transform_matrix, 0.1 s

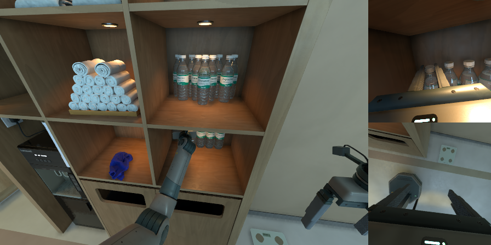R 384 -385 1073, 0 0 -100, 0 -100 0, 128. L 926 100 1089, 98 20 2, 20 -98 0, 31. Base. Head 6 29. Camera 147 6 1508, 87 9 -48, 10 -99 0
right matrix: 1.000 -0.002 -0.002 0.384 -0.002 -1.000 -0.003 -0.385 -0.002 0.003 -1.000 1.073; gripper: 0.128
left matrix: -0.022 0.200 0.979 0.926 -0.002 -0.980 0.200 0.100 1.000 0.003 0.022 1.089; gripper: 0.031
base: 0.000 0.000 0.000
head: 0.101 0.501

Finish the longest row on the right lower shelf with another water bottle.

right matrix: 1.000 -0.002 -0.002 0.383 -0.002 -1.000 -0.003 -0.385 -0.002 0.003 -1.000 1.073
left matrix: -0.035 0.221 0.975 0.970 0.002 -0.975 0.221 0.097 0.999 0.010 0.033 1.090; gripper: 0.025
